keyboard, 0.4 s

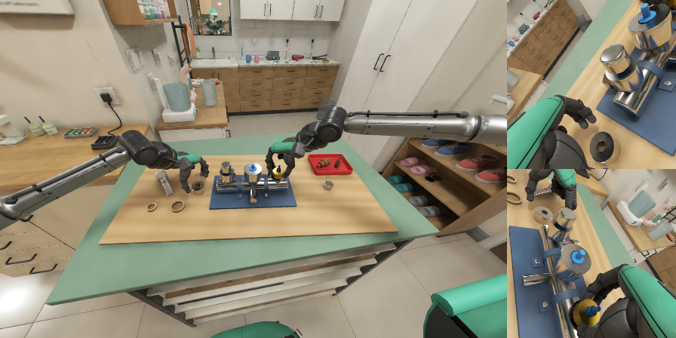R 87 363 397, 0 100 1, -74 0 67, 29, tips 14 24 124, 24 68 126, 6 69 125, -10 42 57, -22 42 51. L -181 405 389, 1 100 0, -42 1 -91, 64, tips 15 -7 124, 24 -86 125, 6 -86 125, -10 -41 66, -22 -39 59. Base. Head -11 36. Camera 1333, 1 67 75, 100 -2 0

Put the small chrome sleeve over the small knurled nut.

R> a1 e40 x15 thumb 1 0 0 little -1 1 -2
